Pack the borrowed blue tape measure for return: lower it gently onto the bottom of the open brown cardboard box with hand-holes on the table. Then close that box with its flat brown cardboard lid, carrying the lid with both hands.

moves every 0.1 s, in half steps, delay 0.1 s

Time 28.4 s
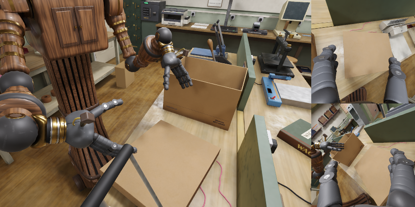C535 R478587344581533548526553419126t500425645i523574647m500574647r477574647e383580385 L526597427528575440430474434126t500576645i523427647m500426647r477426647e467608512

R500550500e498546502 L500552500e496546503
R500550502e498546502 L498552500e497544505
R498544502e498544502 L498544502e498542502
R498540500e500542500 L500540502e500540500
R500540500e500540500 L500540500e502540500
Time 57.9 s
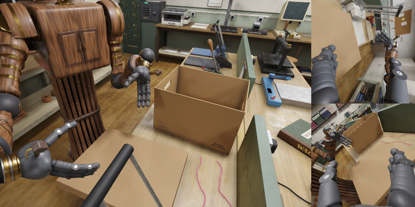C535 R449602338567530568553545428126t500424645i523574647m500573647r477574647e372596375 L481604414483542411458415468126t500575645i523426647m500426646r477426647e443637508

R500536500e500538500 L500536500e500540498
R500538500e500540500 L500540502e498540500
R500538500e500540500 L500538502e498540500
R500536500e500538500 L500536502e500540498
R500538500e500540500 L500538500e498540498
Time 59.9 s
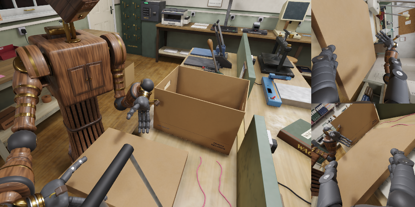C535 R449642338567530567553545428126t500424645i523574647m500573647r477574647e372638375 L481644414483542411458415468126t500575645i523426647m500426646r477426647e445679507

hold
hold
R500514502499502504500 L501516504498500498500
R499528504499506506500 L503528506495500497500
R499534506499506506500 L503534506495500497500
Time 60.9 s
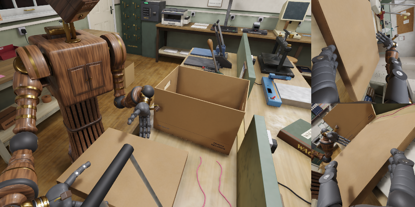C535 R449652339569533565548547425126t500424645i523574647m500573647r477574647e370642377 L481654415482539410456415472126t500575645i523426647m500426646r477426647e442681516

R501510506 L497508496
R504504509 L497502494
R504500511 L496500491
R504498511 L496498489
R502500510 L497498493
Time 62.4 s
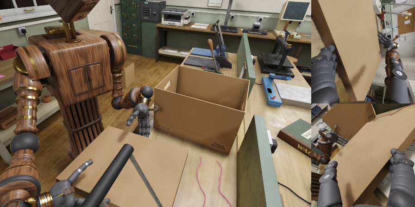C535 R450650342569534564547546425126t500424645i523574647m500575646r477575646e369645379 L480652413483540410456415470126t500576645i523425646m500425646r477425646e438680512

R503478504 L499476496
Rr500494502 L498490498i500505502m500504502r500504502
R501498506r500493502 L498496498
Rm500494502 Li500505502m500505502
hold
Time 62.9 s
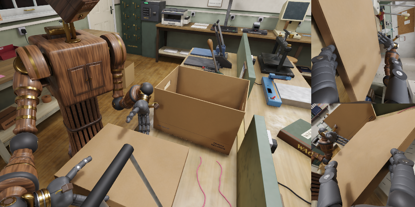C535 R450647342569534564547546425126t500424645i523574647m500574646r477574646e369644378 L480648413484540410456415470126t500576645i523425646m500425647r477425646e440679509

R503496506 L499494496i500505502r500505502
R503482506 L499482496i500505502
R501464506m500494503 L497464496
R501446506 L498446498i500505502
R502434508 L498432498494502501500m500505501
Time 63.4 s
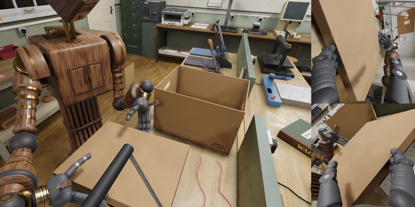C535 R450642342569534563546546424126t500424645i523574647m500575646r477574646e369643378 L480643413484540410456415470126t500576645i523426646m500426647r477426647e442679507

R502422508 L498420500
R500414510r500493503 L496412503
R500408512 L496408503i500505502
R498408513502498498500 L494406503
R499408515 L495406505
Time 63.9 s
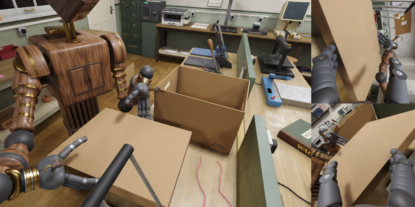C535 R450620343569534563546546424126t500424645i523574647m500575647r477575646e370637374 L480622414483540410456415471126t500576645i523426647m500426646r477426647e454673495

R499408516m500493502 L495406507494502501500
R499408516 L496408509m500504502
R498408519 L494408511
R500408522r500493503 L496408513
R505412526 L501410516496504501500
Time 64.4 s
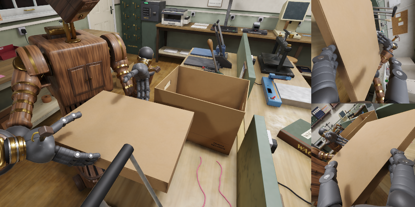C535 R449596346570535563546546424126t500424645i523574647m500574647r477574647e373627370 L480597417483539409456415472126t500576645i523426647m500426647r477426647e471660482

R519422535 L517420525
R535436546 L535434536
R549458552504498497500r500493502 L549456543496504501500
R555478553506498497500m500493503 L555474544
R557490552r500493502 L559486542
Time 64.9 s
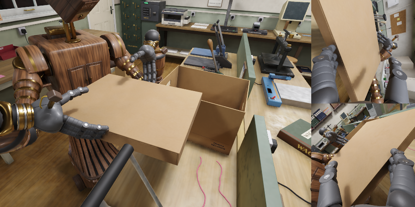C535 R456580355570534563546546424126t500424645i523574647m500574647r477574647e381620370 L488581427482539410455415472126t500576645i523426647m500426647r477426647e499644490

R559494554506496497500 L561490543498504500500
R562498557 L564492547i500504501m500503501
R567498560506496497500 L567494550496504501500
R567498562506496497500m500494502 L569496552496504501500
R567500562507496497500 L569496552498504500500
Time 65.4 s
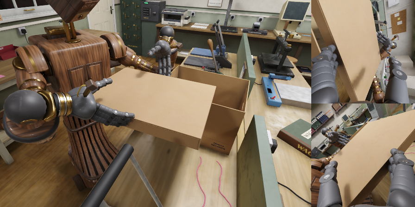C535 R473579369570531564547548426126t500424645i523574647m500574647r477574647e394623377 L506579440481540410454416472126t500576645i523426646m500426646r477426647e518633528

R565500561507494497500r500494502 L567496552498504500500m500504502r500504501
R563500561507494497500 L567496552498504500500
R565500561507494497500 L567496552
R565502563507492497500 L567498554498504500500
R563504563507492497500 L567500554i500505502
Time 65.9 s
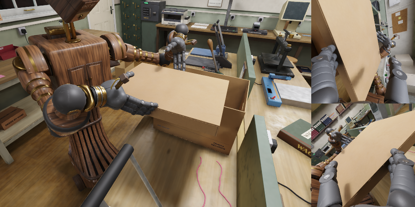C535 R490580384569527568550550429126t500424645i523574647m500574647r477573647e407625387 L525579455479541411453416472126t500576645i523426646m500426647r477426646e518617562

R563504561509490496500 L567500552498502500500
R562504559509490494500 L567500552500502498500
R562504559509490494500 L567502554500504498500
R563506561511488496500m500495502r500495502 L566504555r500503502
R562508559511486496500 L566504555500502500500m500504501
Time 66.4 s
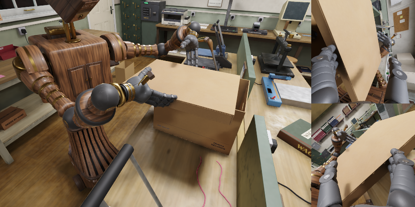C535 R506581398564520574556553437126t500424645i523574647m500573647r477573647e418624399 L544580470478543412452417472126t500576645i523426646m500426647r477426646e514605576

R560508560511486494500 L566502555500502500500
R560508558513486493500 L566504555500504500500r500504502
R558510556513484493500r500495502 L563506553i500505502
R555508553511484494500 L558506548500502500500
R548508550511486494500 L551506545500502498500
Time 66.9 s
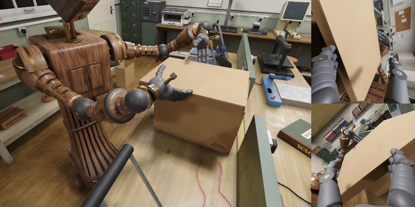C535 R522584412556510582565556449126t500424645i523574647m500573647r477573647e426618407 L562582486477545414451418470126t500576645i523426647m500426646r477426647e515606573

R543508543511486494500m500496501r500496502 L544506538500502498500
R536508538509488494500 L537504532500502500500r500504501
R531504535506492497500 L529504525
R524504532r500496501 L522504520i500504502
R520502529m500497501 L517502515498502500500
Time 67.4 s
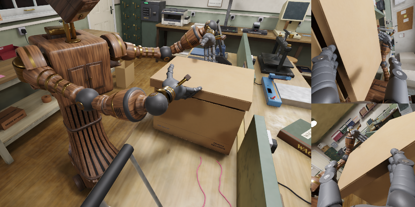C535 R532586421549504587571556458126t500424645i523574647m500573647r477573647e430608410 L573584496477547415450419469126t500576645i523426647m500426646r477426647e519607565

R512502522r500497501 L510502508
hold
Lm500504502
Rm500497501r500497501
R500498508
hold
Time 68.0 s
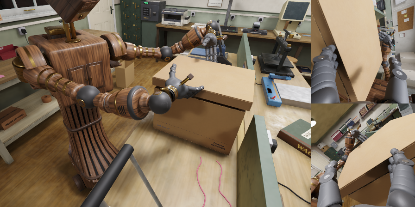C535 R534587423549504587571556457126t500424645i523574647m500573646r477573647e431605411 L575584499477547415450419469126t500576645i523426647m500426647r477426647e520606563

Rm500497502r500497501
L497498496
Rm500497502r500497501
R498500509r500497501 L498498498
R498504509504498497500 L498504500496502499500i500505501r500503501
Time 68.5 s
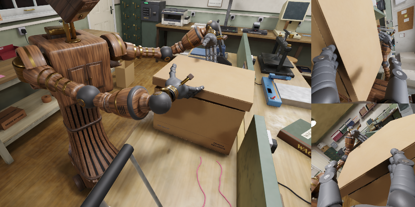C535 R534587423549504587571556457126t500424645i523574647m500574647r477574646e431605411 L575584499477547415450419469126t500576645i523426647m500426647r477426647e520606563

R498512511 L498510500m500504501
R498518511502498498500 L498516498i500505501
R500522510 L497520496
R500522508502496498500 L497524496
R500522508m500496501 L497522496m500503501r500502501
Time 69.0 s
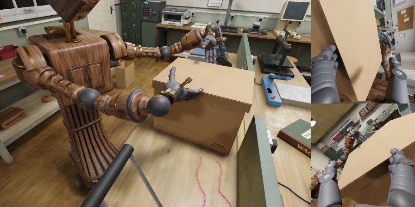C535 R534591424550503586571556457126t500424645i523574647m500574647r477574646e431610412 L575588499477547415449419469126t500576645i523427646m500427647r477427647e518607566

R500522508 L497520496i500504502
R500518508 L495518497
R497514507r500497502 L497514496
R497508507 L497510496r500503501
R499504506m500497501 L497504496498502500500
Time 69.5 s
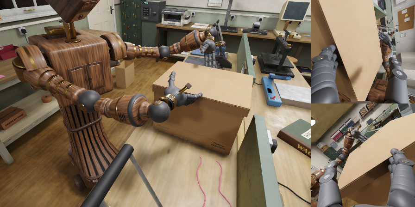C535 R534597424550503587571556457126t500424645i523574647m500574647r477574646e430612413 L575594499477547415449419469126t500576645i523426647m500426646r477426647e516608570

hold
hold
Rr500497501
R497498507 L495500497
R497502507502498500500 L495506497i500504502
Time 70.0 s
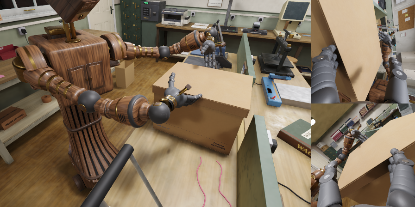C535 R534597424550503587571556457126t500424645i523574647m500574647r477574647e430612413 L575595499477547415449420469126t500575645i523426647m500426646r477426647e516608571

R497508507502498502500 L497510496498502502500m500503502
R498514509 L497514496
R499516506 L497516494
R499512506r500498500 L497514496i500504501
R499508506 L497508496r500502501
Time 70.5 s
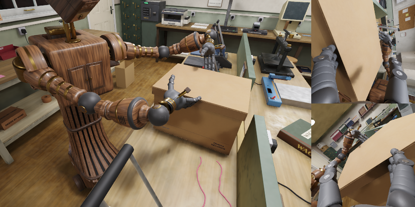C535 R534601424550503587571557457126t500424645i523574647m500574647r477574647e430615413 L575598499477547415450419469126t500575645i523426647m500426647r477426647e515608572

Lm500503501
R497500505 L498500500
R496500499 L501500506
R493498493r500498501 L504498509m500502500r500501500
R492492489 L507492513r500499500
